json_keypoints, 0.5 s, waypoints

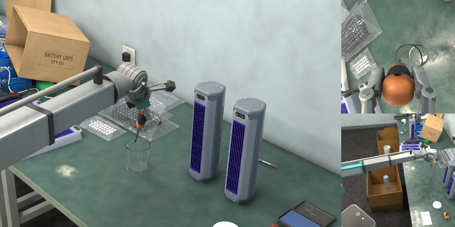R 888 -542 246, 56 -21 -80, -82 -29 -49, 31. Camera -524 -591 990, 88 -1 -47, 1 -100 4
{"arm": {"points": [821.1, -516.8, 342.4, 909.2, -534.2, 258.9, 867.4, -549.3, 233.5]}}

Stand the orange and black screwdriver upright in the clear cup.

{"arm": {"points": [819.0, -516.7, 284.8, 905.2, -535.6, 200.8, 871.5, -547.9, 179.4]}}
